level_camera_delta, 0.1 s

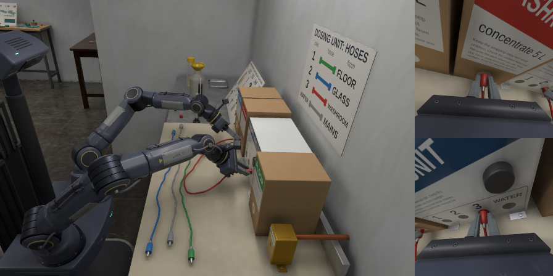R 171 629 850, 75 62 24, 2 34 -94, 16. L 158 628 1093, 77 61 -19, 4 -34 -94, 16. Base. Camera 1537, 2 50 86, 100 -4 0

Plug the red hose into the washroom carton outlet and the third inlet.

R513499498510501498484 L511499501491498496484 B500500500
